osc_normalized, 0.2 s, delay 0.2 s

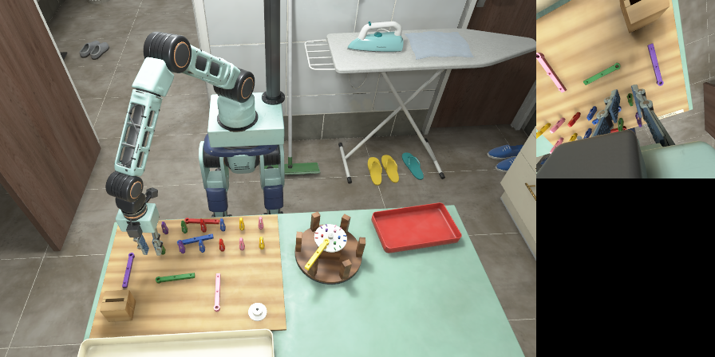R 504 -261 120, 0 0 -100, -11 -99 0, 29. Base. Camera 1163 82 1131, -67 1 -74, 4 100 -2

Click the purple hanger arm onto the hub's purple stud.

[-0.011, -0.197, -0.160, -0.003, 0.009, 0.061, 0.58, 0.000, 0.000, 0.000]
